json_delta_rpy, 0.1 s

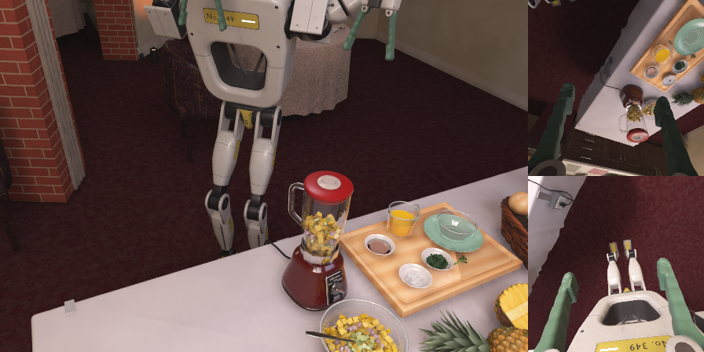R 355 8 538, 0 0 -100, 0 -100 0, 124. L 321 517 516, 26 -7 -96, 38 92 4, 124. Camera 1600 645 922, -78 -26 -56, -34 94 3

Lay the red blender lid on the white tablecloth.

{"left": {"position": {"x": 6.1, "y": 11.0, "z": -5.7}, "rotation": {"roll": 0.8, "pitch": -2.0, "yaw": -3.0}}}
